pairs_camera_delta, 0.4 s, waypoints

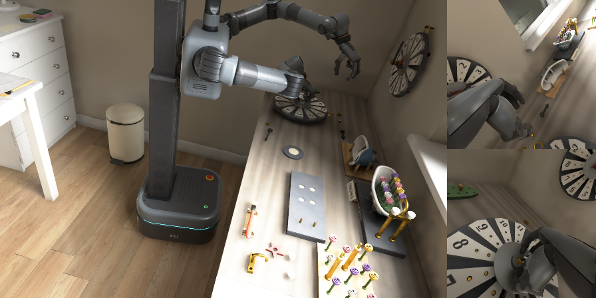R 406 -244 1609, -16 77 62, 99 14 8, 15, tips 17 24 108, 26 67 109, 6 45 63, -14 43 57. L 535 -332 1396, -14 79 60, -78 -46 43, 41, tips 17 -18 124, 26 -76 124, 6 -75 125, -13 -40 66. Base. Camera 1530, 15 -79 -60

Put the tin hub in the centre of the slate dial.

R: position x=-2 y=+10 z=+8 rotation rx=+0.1 ry=+0.0 rz=+0.0 grip=-15 thumb thumb_x=+0 thumb_y=+4 thumb_z=-2 index index_x=+0 index_y=-5 index_z=-2 middle middle_x=+0 middle_y=+0 middle_z=+0 ring ring_x=+0 ring_y=+0 ring_z=+0 | L: position x=+0 y=+0 z=+0 grip=-1 thumb thumb_x=+0 thumb_y=+1 thumb_z=+0 index index_x=+0 index_y=+1 index_z=+0 ring ring_x=+0 ring_y=+0 ring_z=+0 | base forward=+0 left=+0 turn_left=+0.0
